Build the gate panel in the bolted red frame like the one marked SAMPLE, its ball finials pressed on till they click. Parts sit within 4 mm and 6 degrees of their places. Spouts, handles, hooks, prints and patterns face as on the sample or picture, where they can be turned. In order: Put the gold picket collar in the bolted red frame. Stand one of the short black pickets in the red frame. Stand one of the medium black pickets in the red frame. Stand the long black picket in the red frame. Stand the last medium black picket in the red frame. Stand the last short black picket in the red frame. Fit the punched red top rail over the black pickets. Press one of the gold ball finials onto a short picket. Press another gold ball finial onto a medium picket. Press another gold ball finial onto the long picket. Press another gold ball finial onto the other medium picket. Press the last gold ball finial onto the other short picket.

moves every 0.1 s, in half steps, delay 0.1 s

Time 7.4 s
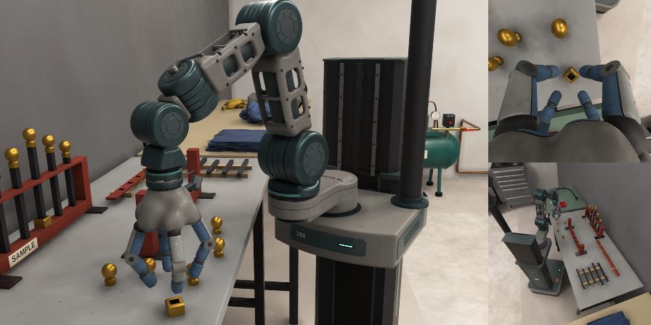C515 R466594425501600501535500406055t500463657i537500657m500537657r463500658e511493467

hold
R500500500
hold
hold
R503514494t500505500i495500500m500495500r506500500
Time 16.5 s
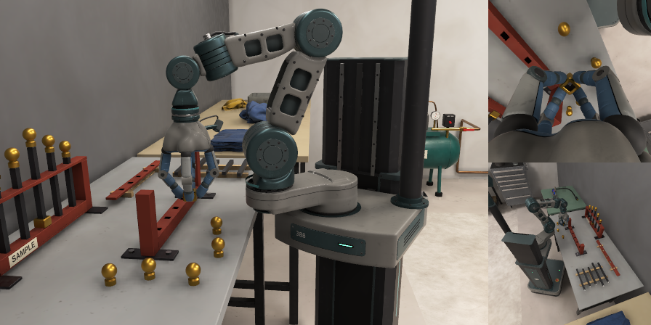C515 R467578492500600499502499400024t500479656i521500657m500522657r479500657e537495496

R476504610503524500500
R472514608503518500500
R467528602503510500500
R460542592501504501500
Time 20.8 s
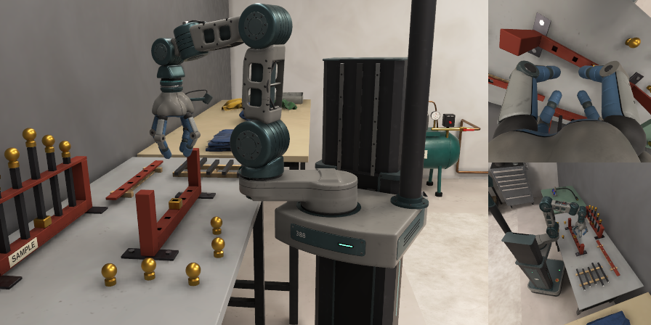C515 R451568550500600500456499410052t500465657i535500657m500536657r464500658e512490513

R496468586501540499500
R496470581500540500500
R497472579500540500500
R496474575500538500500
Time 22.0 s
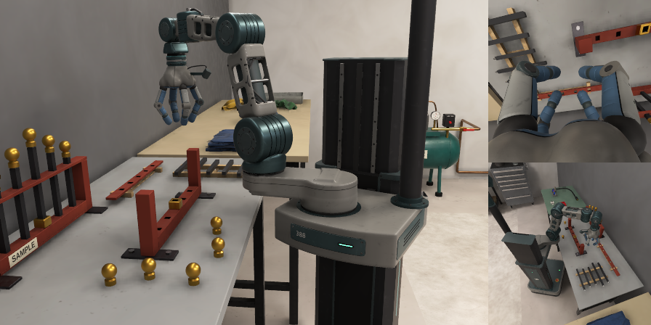C515 R449553592500600499410500456052t500465657i535500657m500536657r464500658e497493539

hold
hold
hold
B495500502
B485500504
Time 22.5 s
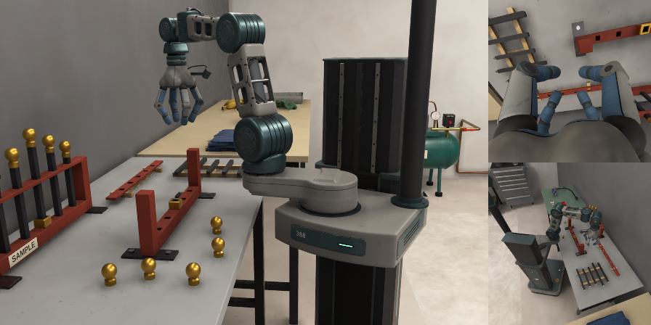C515 R449553592500600499410500456052t500465657i535500657m500536657r464500658e498493539

B474500508
B465500511
B456499514
B448499516
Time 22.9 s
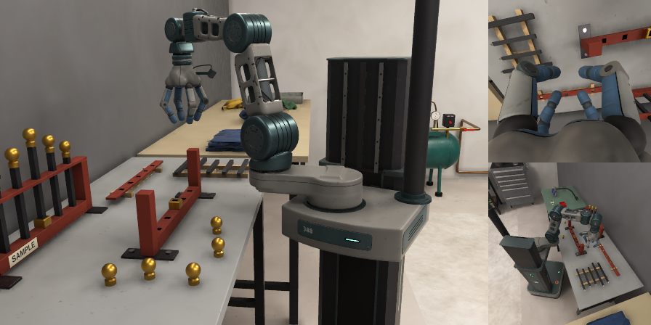C515 R453553598500600500411500454052t500465657i535500657m500536657r464500658e503493547

B442499517
B437499517
B434499519
B433499519
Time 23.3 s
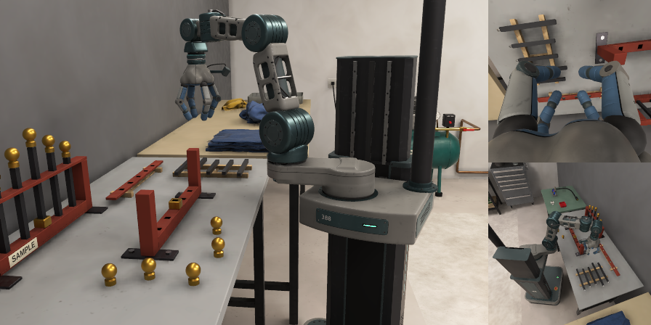C515 R463553614500600500414500450052t500465657i535500657m500536657r464500658e515493564

B433499519
B435499519
B438499518
B444499516
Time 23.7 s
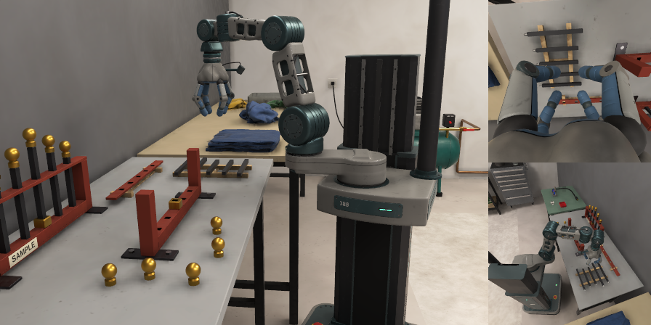C515 R474553633500600499417500445052t500465657i535500657m500536657r464500658e529493586

B451499514
B459499512
B467499509
B477500505
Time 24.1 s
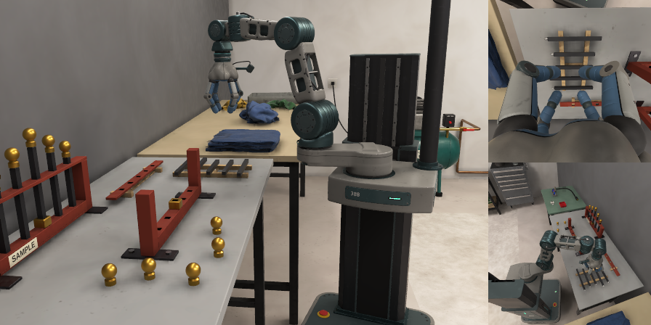C515 R481553647500600499419500441052t500465657i535500657m500536657r464500658e538493603

B488500502
hold
hold
hold
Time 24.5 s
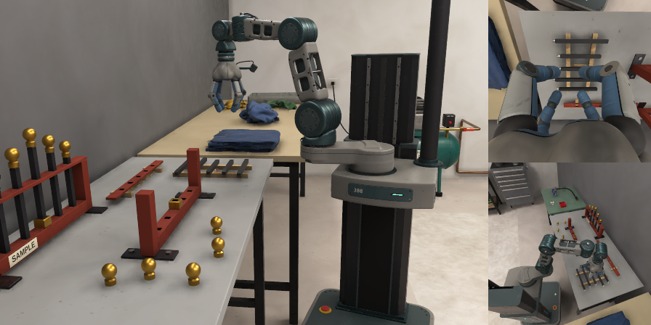C515 R483553652500600499420500440052t500465657i535500657m500536657r464500658e541493609

hold
R501524501
R501550501
R503578503
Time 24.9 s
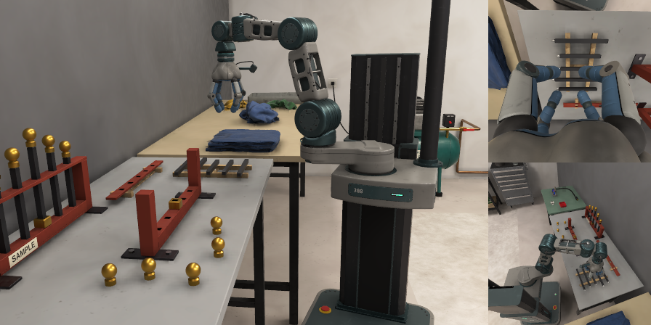C515 R483555651500600499420500440052t500465657i535500657m500536657r464500658e541493608

R501594504
R501608504
R503612503
R501602501
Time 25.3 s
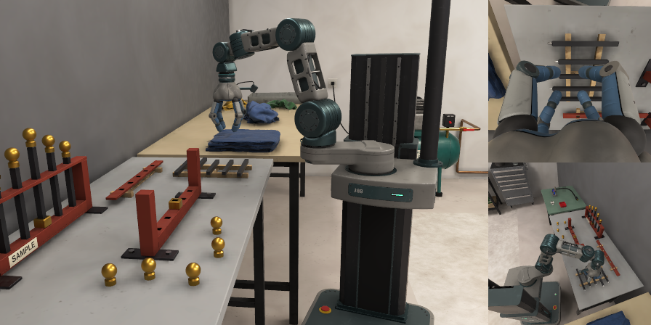C515 R484574652500600499420500440052t500465657i535500657m500536657r464500658e539494609

R501588501
R501566501
R501544499
R501520499
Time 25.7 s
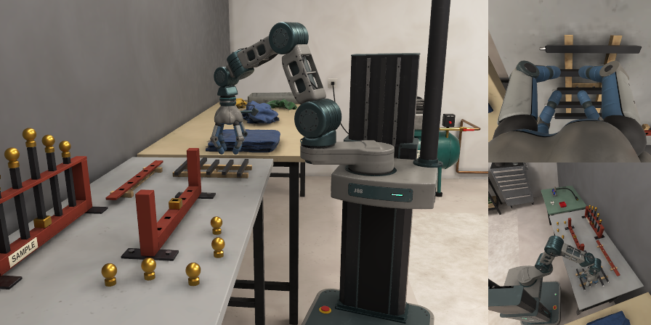C515 R484593653500600499420500440052t500465657i535500657m500536657r464500658e534496612

R500506500
hold
hold
hold
R500512500503502500500t500504500i495500500m500495500r505500500
